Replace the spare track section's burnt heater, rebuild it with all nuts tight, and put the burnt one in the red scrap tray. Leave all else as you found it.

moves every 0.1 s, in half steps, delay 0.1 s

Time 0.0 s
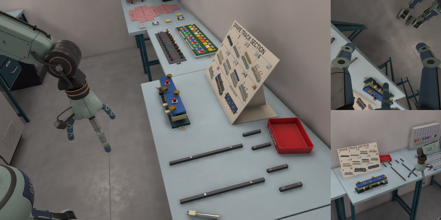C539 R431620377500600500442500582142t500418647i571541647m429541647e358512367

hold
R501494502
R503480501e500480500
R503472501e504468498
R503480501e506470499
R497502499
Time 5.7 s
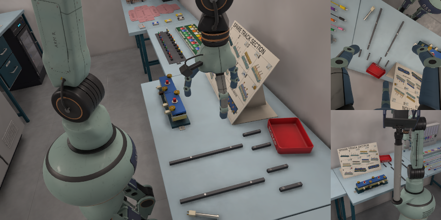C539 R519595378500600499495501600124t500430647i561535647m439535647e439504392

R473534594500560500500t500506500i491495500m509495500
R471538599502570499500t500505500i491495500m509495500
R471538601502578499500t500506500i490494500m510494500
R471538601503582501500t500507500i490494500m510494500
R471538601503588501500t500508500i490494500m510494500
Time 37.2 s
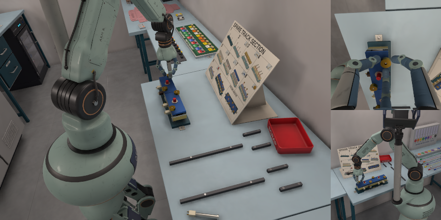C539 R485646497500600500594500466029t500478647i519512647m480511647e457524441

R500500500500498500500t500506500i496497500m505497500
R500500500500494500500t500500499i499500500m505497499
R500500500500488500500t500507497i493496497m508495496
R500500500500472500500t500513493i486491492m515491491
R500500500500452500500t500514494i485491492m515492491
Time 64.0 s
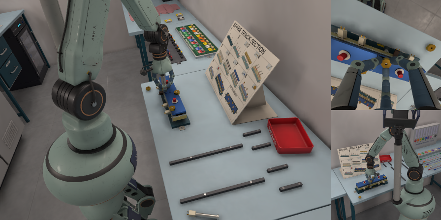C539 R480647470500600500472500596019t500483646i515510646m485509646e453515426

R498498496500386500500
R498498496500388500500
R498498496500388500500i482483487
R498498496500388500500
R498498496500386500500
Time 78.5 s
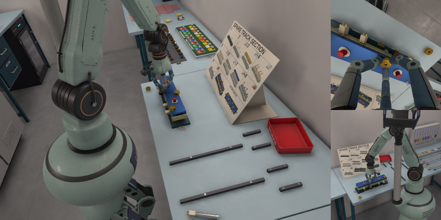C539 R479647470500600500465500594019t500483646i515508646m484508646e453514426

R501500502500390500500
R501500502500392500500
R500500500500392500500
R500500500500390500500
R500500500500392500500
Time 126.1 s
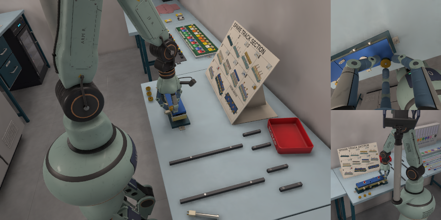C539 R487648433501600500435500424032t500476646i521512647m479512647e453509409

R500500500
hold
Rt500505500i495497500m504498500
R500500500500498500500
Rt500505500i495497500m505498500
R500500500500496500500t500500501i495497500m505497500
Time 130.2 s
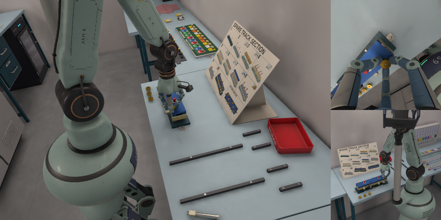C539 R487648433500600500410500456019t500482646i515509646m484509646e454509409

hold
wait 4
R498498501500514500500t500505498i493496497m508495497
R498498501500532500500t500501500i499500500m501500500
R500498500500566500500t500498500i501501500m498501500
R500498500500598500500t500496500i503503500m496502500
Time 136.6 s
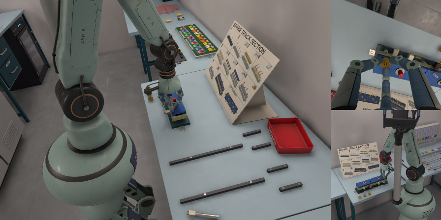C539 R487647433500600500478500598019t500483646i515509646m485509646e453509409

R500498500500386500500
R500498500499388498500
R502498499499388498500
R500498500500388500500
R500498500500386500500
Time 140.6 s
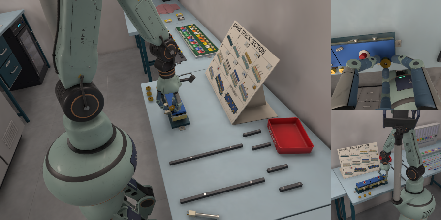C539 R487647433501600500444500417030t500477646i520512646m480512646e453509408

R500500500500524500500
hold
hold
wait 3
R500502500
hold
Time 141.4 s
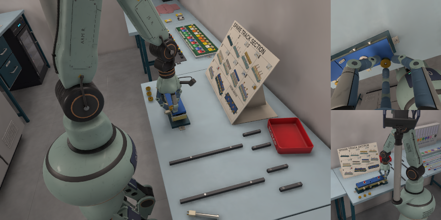C539 R487647433501600500435500424030t500477646i520512646m480512646e453509408

hold
hold
R500500500500498500500t500504500i497498500m504498500
hold
R500500500500494500500t500504500i497498500m504498500
R500500500500488500500t500504500i497498500m504497500
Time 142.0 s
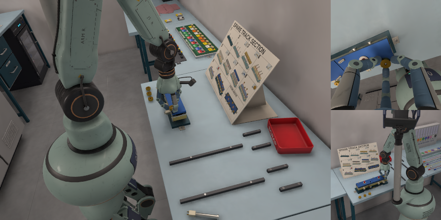C539 R487647433501600500437500422024t500480646i517510646m483510647e453509408

R500500500500472500500t500499500i497498500m500499500
R500500500500452500500t500501500i501500500m501499499
R500500500500424500500t500507497i493495496m509496495
R500500500500398500500t500512495i487492493m515493493
R500500500501388502500i489493494m513494494
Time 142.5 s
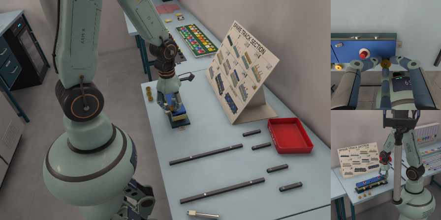C539 R487647433501600500491500400020t500482646i515509646m484509646e453509408

R500498500501386502500t500512495i488493494m515493493
R499498498500384500500t500513494i486492492m516491491
R499500498500384500500t500514493i484491491m518490490
R499500498500386500500t500516492i482491490m520489488
R499498498500386500500
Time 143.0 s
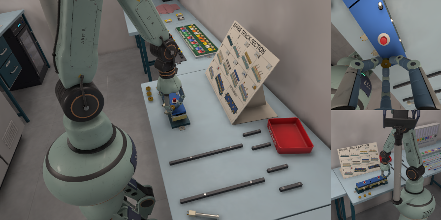C539 R487647433500600500584500445019t500482646i516508645m485509646e453509408

R500498500500388500500
R502498499500388500500
R502498499500386500500
R502498499500386500500
R502498499501388502500
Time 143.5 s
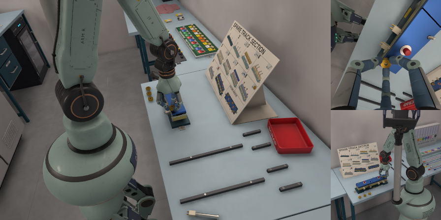C539 R487647433500600500588500547019t500483646i516508645m485509646e453509408

R502498499501386502500i481492490m519488489
R500498500500386500500
R500498500500384500500
R502498499500386500500
R502498499500386500500
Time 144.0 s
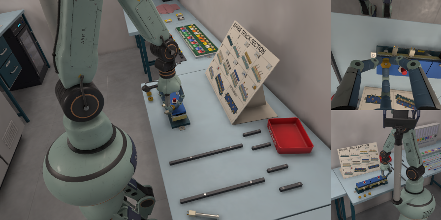C539 R487647433499600500499500600019t500483646i515509646m485509646e453509409

R500498500500388500500
R501498502500386500500
R501498502500388500500
R500498500500386500500
R500498500500386500500
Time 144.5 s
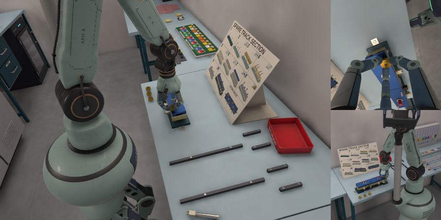C539 R487647433500600499412500548019t500483646i515509646m484509646e453509409

R500498500500384500500
R500498500500386500500
R500498500500396500500
R498498501500436500500
R498498501500476500500
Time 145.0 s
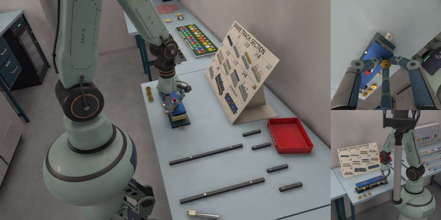C539 R487647433501600500409500458019t500483646i515509646m484509646e453509408

hold
hold
R500498500500514500500t500512494i487494493m516491491
R500498500500534500500t500504498i495498498m506497497
R500498500500568500500t500499500i501501500m499500500
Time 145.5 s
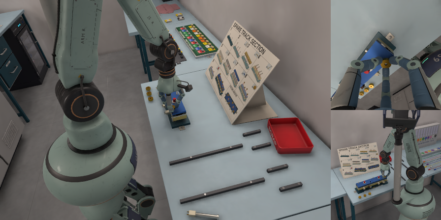C539 R487647433500600500406500467020t500482646i516509646m485509647e453509408

R500500500500598500500t500497500i502502500m497501500
R500500500500614500500t500496500i502502500m497501500
R500500500500614500500t500497500
R500500500500614500500m498500500
R500500500500616500500
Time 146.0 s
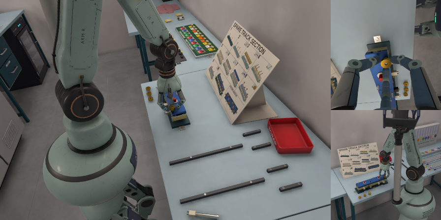C539 R487647433500600500423500563027t500478646i518511646m481511647e453509408

R500500500500616500500t500499500i501501500
R500500500500618500500
R500500500500618500500
R500500500500616500500
R500500500500616500500m500501500
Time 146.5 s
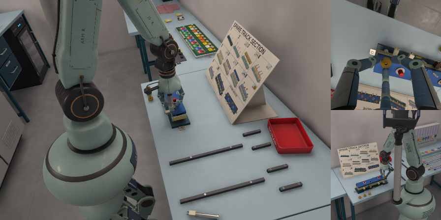C539 R487647433500600500522500597029t500477646i519511646m480511647e453509408

R500500500500616500500i501500501
R500500500500616500500
R500500500500616500500
R500500500500614500500
R500500500500616500500
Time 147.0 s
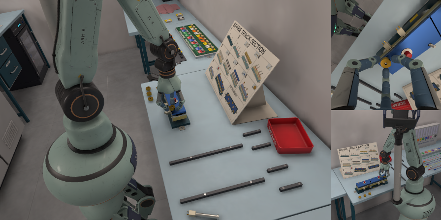C539 R487647433500600500597500524030t500477646i520512647m480512647e453509408

R500500500500614500500
R500500500500616500500
R500500500500616500500
R500500500500616500500
R500500500500616500500
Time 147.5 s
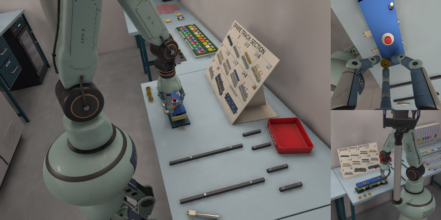C539 R487647433500600500565500424030t500477646i520512647m480512647e453509408

R500500500500614500500
R499500498499618498500
R499500498499616498500
R498500501500616500500
R501500502500610500500
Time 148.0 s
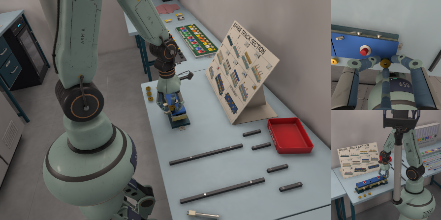C539 R487647433500600500462500408030t500477646i520512647m480512647e453509408

R500500500500566500500
R500500500500524500500
hold
hold
R500500500500498500500t500504501i495497500m505497500
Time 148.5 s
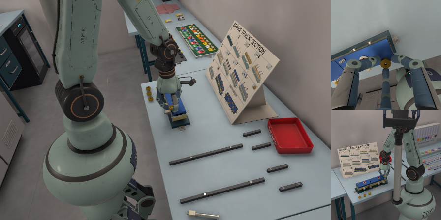C539 R487647433500600500436500423030t500477646i520512647m480512647e453509408

R500500500500496500500
R500500500500494500500t500505500i494497500m505497500
R500500500500488500500t500506499i494497499m501499499
R500500500500472500500t500505498i494497497m506496497
R500500500500452500500t500510495i487492492m514492492
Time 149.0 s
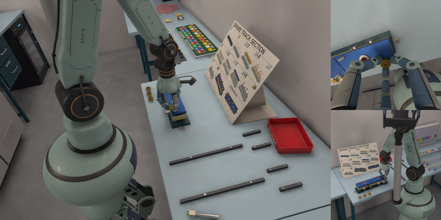C539 R488647433500600500446500416021t500482647i515510648m483509647e453509408

R498500501500424500500t500512494i485490491m517491491
R498498501500400500500
R499498498500388500500t500512494i485491491m517491491
R499498498500386500500t500514493i483490490m518490490
R500498500500388500500t500516492i481490488m520489488
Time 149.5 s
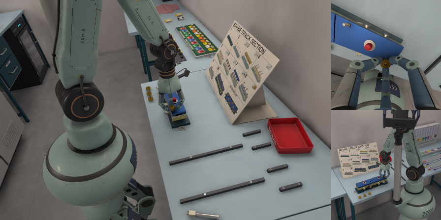C539 R487647433501600500533500406019t500482647i515508647m485509646e453509408

R500498500500386500500i480490488m521489488
R499498498501386502500
R499498498501386502500
R499498498500388500500
R499498498500386500500
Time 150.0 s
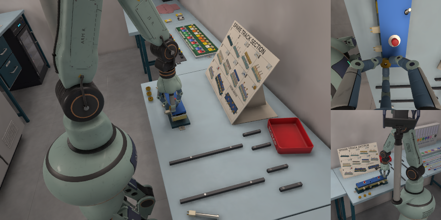C539 R487647434500600500599500486019t500482646i515508646m485509646e453509408

R499498498500388500500
R501498497500388500500
R501498497500388500500
R502498499500386500500
R502498499500386500500
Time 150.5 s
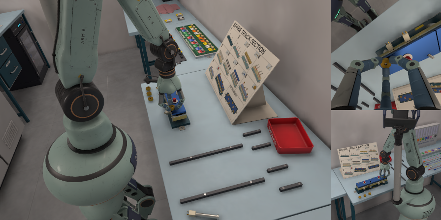C539 R487647434500600500560500580019t500483646i515508646m485509646e453509408

R502498499500386500500
R502498499500388500500
R502498499500386500500
R502498499500386500500
R502498499500388500500
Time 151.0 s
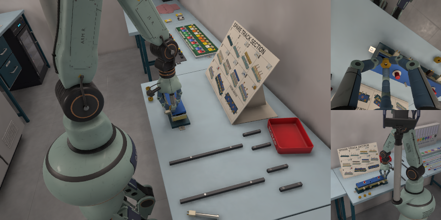C539 R487647433500600499458500591019t500483646i515508646m485509646e453509408

R500498500500388500500
R500498500500386500500
R500498500500384500500
R500498500500386500500
R500498500500388500500
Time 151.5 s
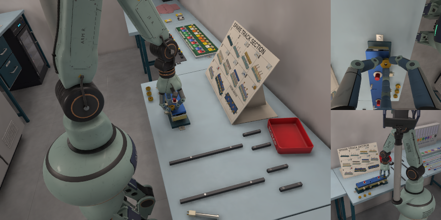C539 R487647433500600499400500506019t500483646i515508646m485509647e453509408

R500498500500394500500
R500498500500434500500i479491488m520488487
hold
hold
hold
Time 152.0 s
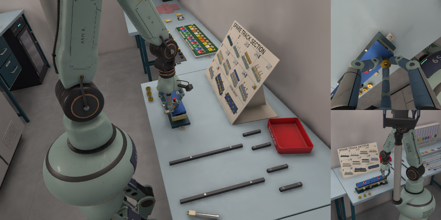C539 R487647433501600499410500457019t500483646i514509646m484509646e453509408

hold
hold
R498496501
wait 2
R498496501500512500500t500512494i484493491m516491491
R498496501500532500500t500504498i494497497m506497497
R498496501500566500500t500499500i501501500m499500500
R500496500500596500500t500497500i502502500m497501500
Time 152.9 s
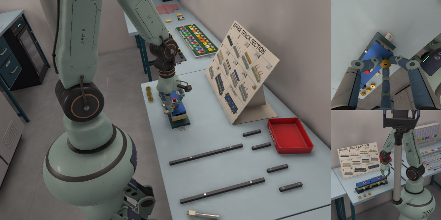C539 R487647433500600499404500473020t500482647i516508647m484510647e453509408

R500498500500610500500t500496500i503503500m496502500
R500500500500612500500
R500500500500612500500
R500500500500610500500m499500500
R500500500500612500500i501501500
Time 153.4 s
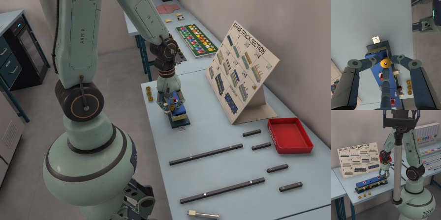C539 R487646433500600500428500569029t500477647i519511647m480512647e452509408

R500500500500614500500
R501500502500610500500
R500500500500612500500
R500500500500610500500
R500500500500612500500
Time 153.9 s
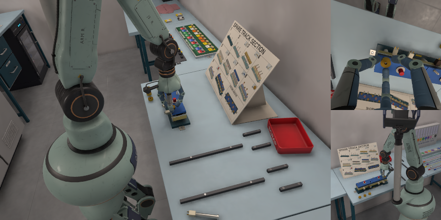C539 R487646433500600500526500596030t500477647i520512647m480511647e452509408

R500500500500612500500
R500500500500610500500
R500500500500610500500
R500500500500612500500
R500500500500614500500
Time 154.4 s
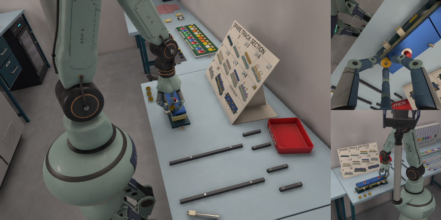C539 R487646433500600500597500524030t500477647i520512647m480511647e452509408

R500500500500612500500
R498500501500610500500
R498500501500604500500
R500500500500564500500
hold
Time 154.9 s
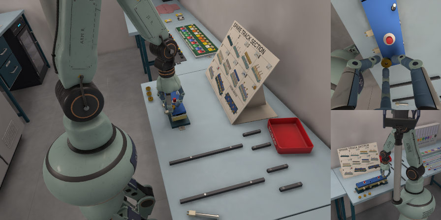C539 R487646434500600500573500432030t500477647i520512647m480511647e452509408

hold
hold
R500500500500500500500
Rt500505500i495497500m505497500
hold
R500500500500498500500t500505500i495497500m505497500
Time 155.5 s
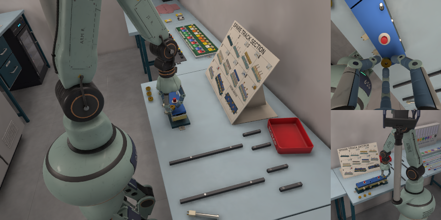C539 R487646434500600500570500429024t500481647i518510647m483510647e452509408

R500500500500494500500t500505500i500500499m501500500
R500500500500488500500t500503498i494497497m505497497
R500500500500470500500t500509495i486492493m513493493
R500500500500452500500t500514492i480487488m520489488
R500500500500426500500t500516492i479486487m522489487
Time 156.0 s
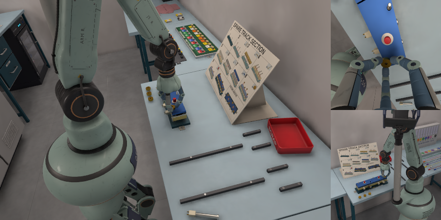C539 R487646434500600500584500446020t500483646i515510646m484508646e452509408

R500500500500404500500i480487488
R500498500500394500500
R500498500500390500500
R500500500500390500500
R500500500501392502500
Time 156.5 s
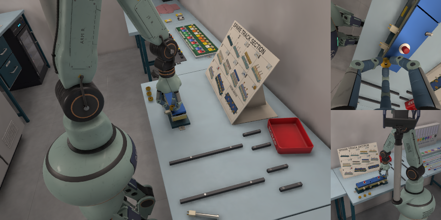C539 R487646434500600500592500540019t500483646i515509646m484508646e453509408

R500498500501392502500
R500498500500392500500
R500500500500392500500
R500500500500394500500
R500498500500394500500
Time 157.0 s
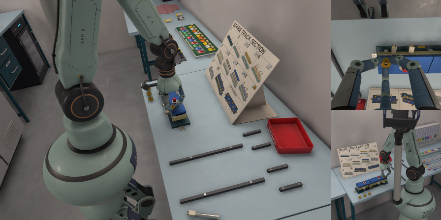C539 R487646433499600500513500599019t500483646i515509646m484508646e453509408

R501500502500392500500
R501500502500392500500
R499498503500392500500
R499500503500390500500
R500500500500392500500
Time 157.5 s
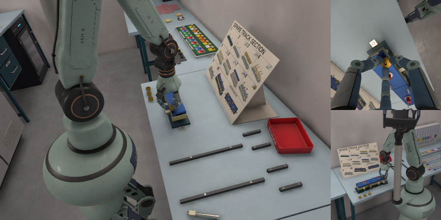C539 R487646433500600499422501562019t500483646i515509646m484508646e453509408

R498500501500392500500
R498500501500394500500
R500500500501394502500
R500498500501400502500
R500496500500436500500
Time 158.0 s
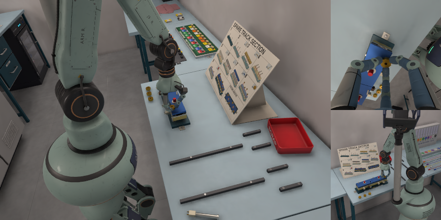C539 R487646434500600500406500467019t500483646i516509646m485509646e452509408

R498496501
R498496501
hold
hold
hold
R500500500m519489488
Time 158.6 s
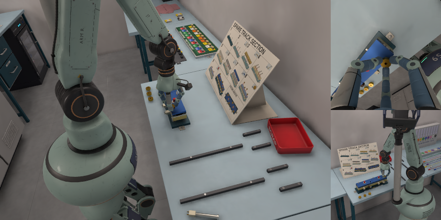C539 R487646434500600499409500459019t500483646i516509646m485509646e452508408

hold
hold
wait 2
R500502500
hold
hold
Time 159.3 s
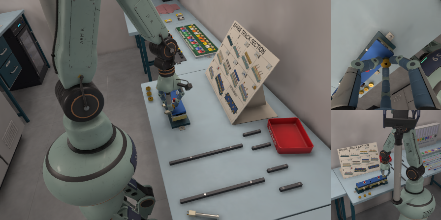C539 R487646434500600499409500459019t500483646i516509646m485509646e452509408

hold
R500484500
R498468501
R496458502500506500500
R492454506500514500500
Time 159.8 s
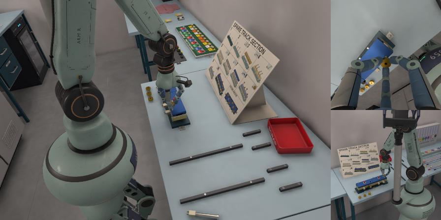C539 R487640434500600500408500460019t500483646i516508646m485509646e447507405

R482462514500520500500
R468476522500526500500i480491489m519488489
R456500534500536500500
R447520549501550502500
R447538564501564502500
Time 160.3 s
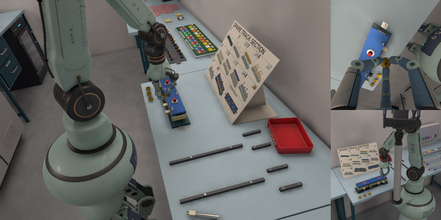C539 R477636441501600499400501490019t500483646i515508646m485509646e441505404

R452548577500574500500t500516492m520487488
R455550573500572500500
R457546562503564501500
R455542547503556501500
R459542537503548501500
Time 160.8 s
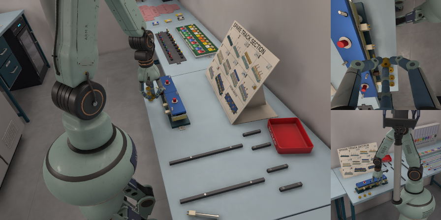C539 R464649459500600499414501550014t500486645i512508645m485508647e447511421

R477550534501542502500i485490491m521489487
R497556529500534500500
R505552522502526499500
R505540511503516501500
R503530503501508502500
